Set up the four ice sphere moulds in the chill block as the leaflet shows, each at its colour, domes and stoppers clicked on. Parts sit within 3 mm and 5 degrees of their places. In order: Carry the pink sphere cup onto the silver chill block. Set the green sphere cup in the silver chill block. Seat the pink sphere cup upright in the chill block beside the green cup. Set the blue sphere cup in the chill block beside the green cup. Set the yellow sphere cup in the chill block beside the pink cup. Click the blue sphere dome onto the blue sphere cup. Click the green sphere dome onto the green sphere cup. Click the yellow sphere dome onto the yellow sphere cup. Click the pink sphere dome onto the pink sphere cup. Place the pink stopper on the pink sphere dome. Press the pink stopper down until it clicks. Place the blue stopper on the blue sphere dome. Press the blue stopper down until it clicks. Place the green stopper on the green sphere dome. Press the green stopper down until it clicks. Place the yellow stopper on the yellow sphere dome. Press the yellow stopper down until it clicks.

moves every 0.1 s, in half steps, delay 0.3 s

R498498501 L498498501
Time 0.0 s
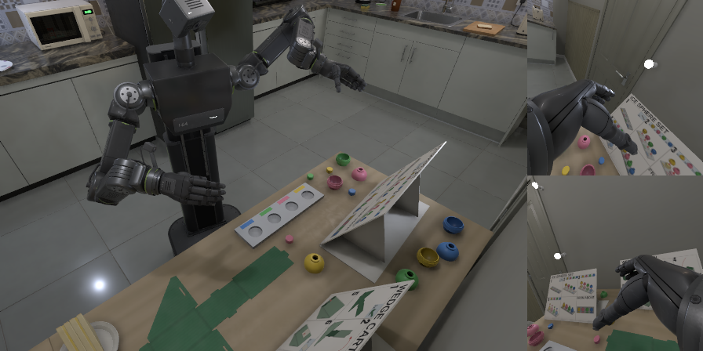C539 R471620387581542541557464426081t513490603i518589604m503590605r489590602l476588586e380658425 L572597475538546420411496455081t513510603i518411604m503410605r489410602l476412586e537573574

hold
Li501500500r500509501l500502501
Lm501500500r500536496l502520506
Li502500500m502500500r502553473l505545497
Lr502543457l506551473
Lr502519463l503531461
Ll501509472
Ll500500487
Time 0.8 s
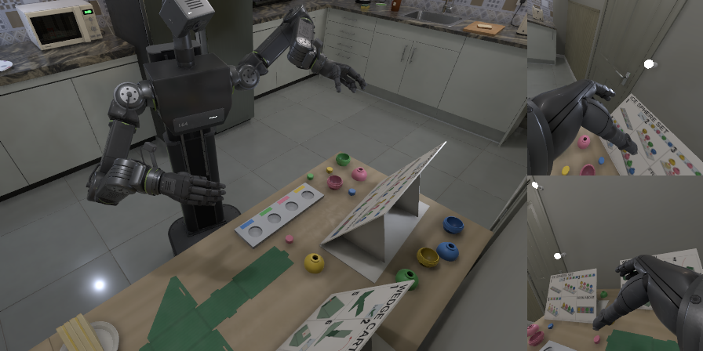C539 R471620387581542541557464426081t513490603i518589604m503590605r489590602l476588586e380658425 L572597475538546420411496455081t513510603i519411604m505410605r490458586l480448589e537573574

Lr500499496l501500495
L498498504498500501500
L504500507493496507500r500500498
L514500510483492518500r500500499e504514507
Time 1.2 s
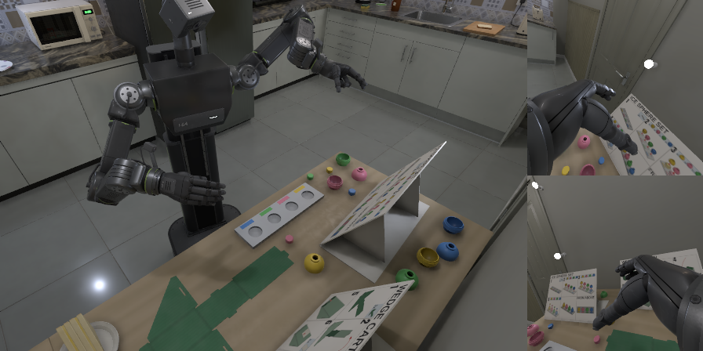C539 R471620387581542541557464426081t513490603i518589604m503590605r489590602l476588586e380658425 L572597475538546420411496455081t513511603i520411604m505410605r491467559l482468552e537573574

L527500515470486534500e507524514
L538500520454480550500e509536521
L547498524439474567500e511548524
L553498522425468582500e517560525
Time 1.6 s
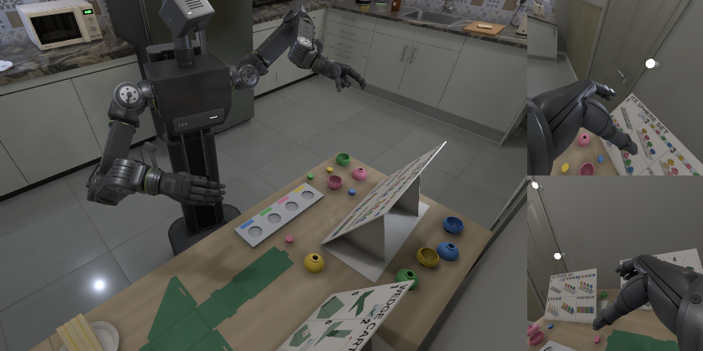C539 R471620387581542541557464426081t513490603i518589604m503590605r489590602l476588586e380658425 L574597476537544418413485453081t513511603i520411604m505410605r492466556l482468550e538575575

L558494519410466599500e520570523
L560490510397464612500e527580515
L560480500385464627500e534588504
L562464488376466638500e539592490
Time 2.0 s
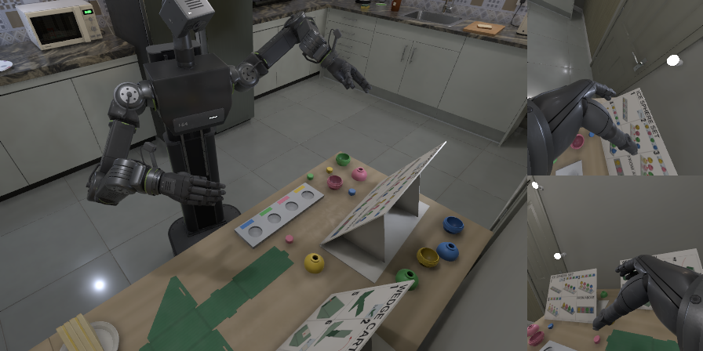C539 R471620387581542541557464426081t513490603i518589604m503590605r489590602l476588586e380658425 L582596479535525410439433457081t513511603i520411604m505410605r492466556l482468550e540584579

L563444479369470650500e544592475
L566422473367476661500e547582459
L572398471366484670500e550568442
L580378473366492674500e551550429
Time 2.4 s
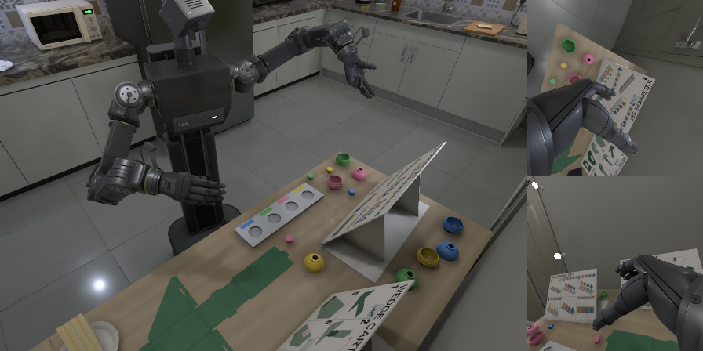C539 R471620387581542541557464426081t513490603i518589604m503590605r489590602l476588586e380658425 L593591477547495412513402513081t513511603i520411604m505410605r492466556l482468550e546599579

L586364467369502675500
Re500500500 L590376430373508674500e551516389
L596408388382506673500e550500366
L599446354397502673500e541486352
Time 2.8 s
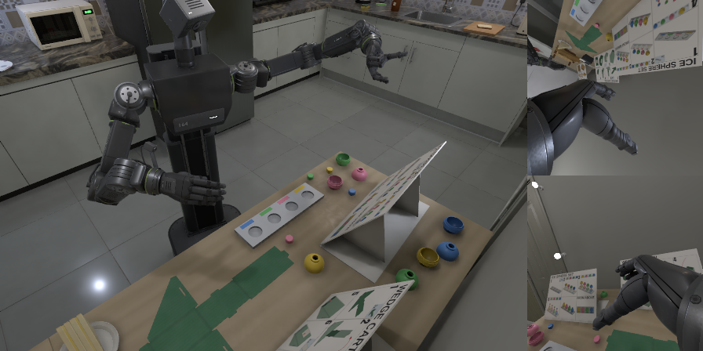C539 R471620387581542541557464426081t513490603i518589604m503590605r489590602l476588586e380658425 L607573472564489424575484565081t513511603i520411604m505410605r492466556l482468550e554609568

L598488341416496672500e528474348
L584522342432490668500
L563548350448486660500e500460360
L536564360462482651500
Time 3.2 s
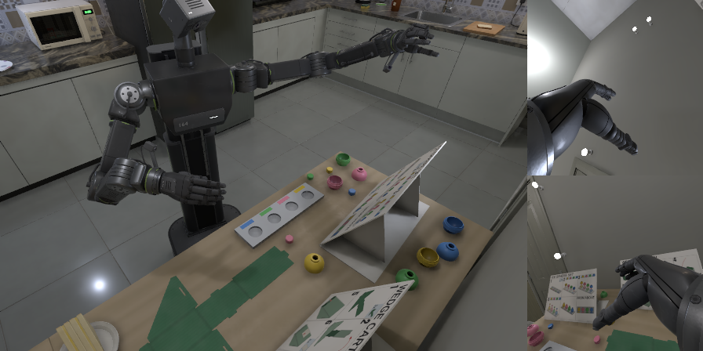C539 R471620387581542541557464426081t513490603i518589604m503590605r489590602l476588586e379658425 L622562455564505424547576544081t513511603i520411604m505410605r492466556l482468550e561608545

L508574372473480639500
L485576387483478625500e474456385
L465570405491478609500e468454399
L452558424496480594500e467452414
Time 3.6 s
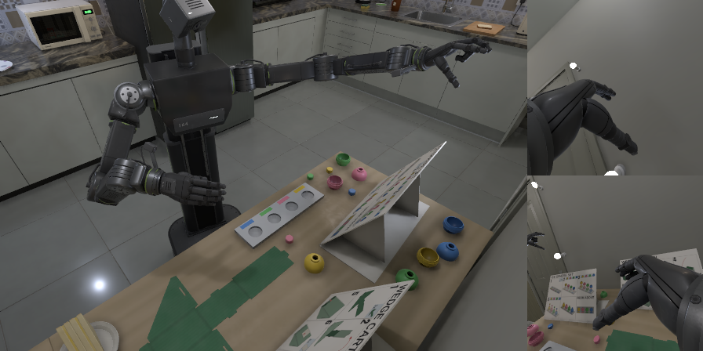C539 R471620387581542541557464426081t513490603i518589604m503590605r489590602l476588586e379658425 L632570430550536421462591518081t513511603i520411604m505410605r492466556l482468550e560600524

L445544443500482579500e465458427
L447534456502484564500e468466437
L453524469503488548500e472474451
L465516480502492532500e479482466
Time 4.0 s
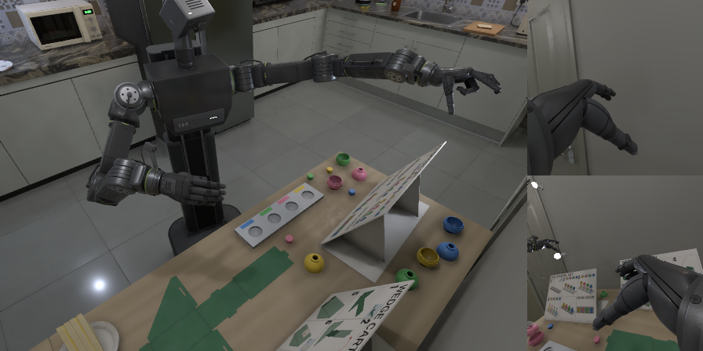C539 R471620387581542541557464426081t513490603i518589604m503590605r489590602l476588586e379658425 L626583414527558423412547505081t513511603i520411604m505410605r492466556l482468550e555593510

L477508491501496519500
L486502497501498509500
hold
hold
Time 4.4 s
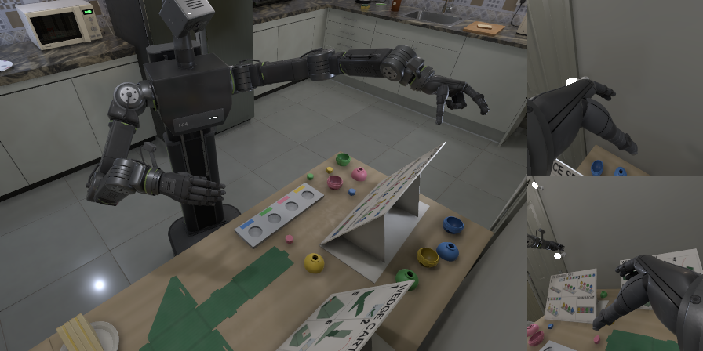C539 R471620387581542541557464426081t513490603i518589604m503590605r489590602l476588586e379658425 L620586409517563425404527501081t513511603i520411604m505410605r492466556l482468550e552590505

hold
hold
hold
L495498503
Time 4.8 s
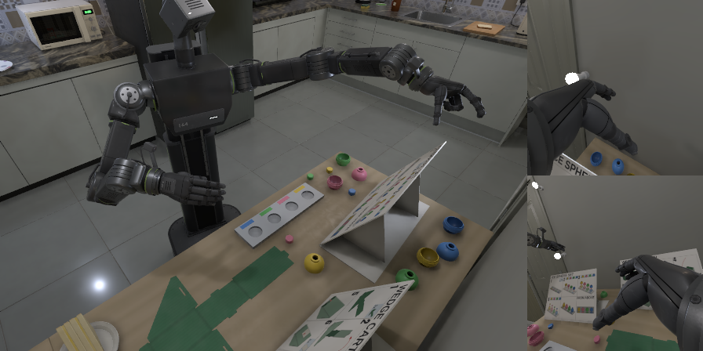C539 R471620387581542541557464426081t513490603i518589604m503590605r489590602l476588586e379658425 L619587409516564425403525500081t513511603i520411604m505410605r492466556l482468550e551589504

L493498504
hold
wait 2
L498498504
hold
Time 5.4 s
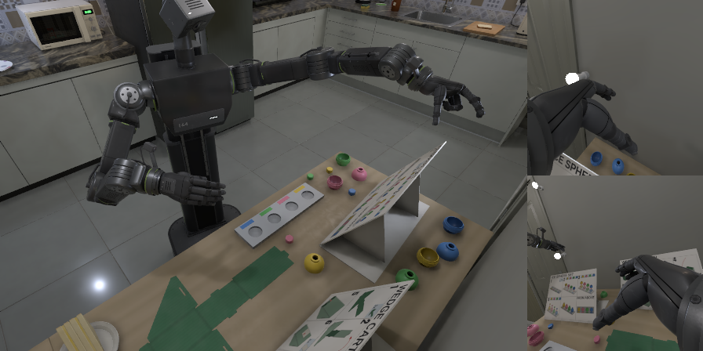C539 R471620387581542541557464426081t513490603i518589604m503590605r489590602l476588586e379658425 L618587409516564425403525500081t513511603i520411604m505410605r492466556l482468550e552589505

Ri501500500r500487501l500496502
Ri502500500m501500500r500463494l502476506
Rm502500500r502448471l505451493
Rr502460456l506451469
Rr502484464l504473462
Rr501497484l501494475
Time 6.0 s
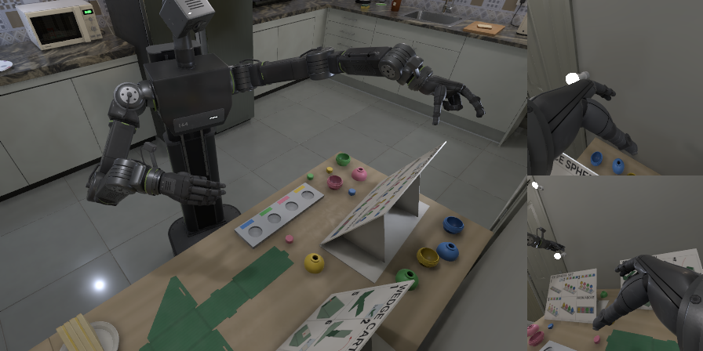C539 R471620387581542541557464426081t513490603i519589604m504590605r490550594l478560591e379658425 L618587409516564425403525500081t513511603i520411604m505410605r492466556l482468550e552589505

Rl500501489
Rr500500498
R497498502502500499500r500501497l500501497
R494494502508500494500
